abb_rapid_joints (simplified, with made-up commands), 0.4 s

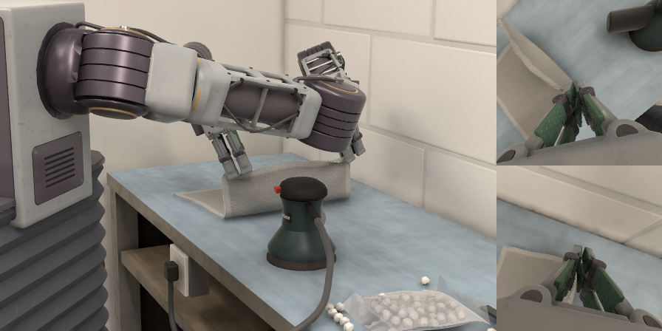R joints 69 46 -63 72 50 -76 64, 782 -426 112, 44 -22 -87, -62 -77 -12, 4. L joints 87 -1 -92 76 83 -65 7, 555 -244 111, 16 -36 -92, -94 -33 -3, 4. Torso joints 252. Camera -965 -812 518, 91 33 -24, 34 -94 0
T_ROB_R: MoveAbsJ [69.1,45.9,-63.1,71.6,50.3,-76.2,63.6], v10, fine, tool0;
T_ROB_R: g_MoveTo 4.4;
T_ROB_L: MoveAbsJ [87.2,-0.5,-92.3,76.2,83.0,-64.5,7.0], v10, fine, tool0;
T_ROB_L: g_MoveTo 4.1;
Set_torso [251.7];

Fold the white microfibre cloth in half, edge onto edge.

T_ROB_R: MoveAbsJ [73.1,37.8,-63.9,67.1,43.6,-75.9,66.5], v300, fine, tool0;
T_ROB_R: g_MoveTo 6.5;
T_ROB_L: MoveAbsJ [88.7,4.4,-88.2,73.2,88.1,-69.9,2.1], v300, fine, tool0;
T_ROB_L: g_MoveTo 6.1;
